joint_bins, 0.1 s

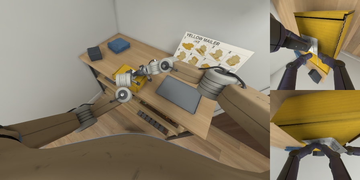R joints 68 2 -85 51 -32 -11 -18, 567 47 87, 45 55 -71, -77 63 0, 0, tips 0 -4 144, 0 7 146. L joints 28 -4 -55 86 62 -69 -28, 519 85 104, 72 2 -69, -65 36 -67, 13, tips 0 15 146, 0 -15 146. Torso joints 546. Base. Head 5 57. Camera 87 5 602, 53 5 -84, 8 -100 0

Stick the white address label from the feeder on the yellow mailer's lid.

128 128 128 128 128 128 128 0 128 128 128 128 128 128 128 129 126 129 131 127 127 28 128 128 128 128 128 128 128 128 128 128 128 128
